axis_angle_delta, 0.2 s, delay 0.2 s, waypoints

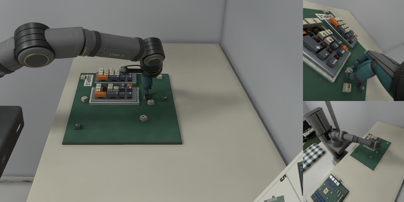R 571 197 23, 0 0 -100, 6 100 0, 6, tips 13 26 105, 13 53 106, 6 36 62. Base. Camera 520 -911 607, 5 87 -48, 100 -4 3

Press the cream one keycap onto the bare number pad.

position: 0.0 0.0 0.4; rotation: 0.12 -0.01 -0.99 0.4; gripper: 0.0; thumb: 0.1 0.8 -0.3; index: 0.2 -1.0 -0.3; middle: 0.0 0.0 -0.2
base: 0.0 0.0 0.0
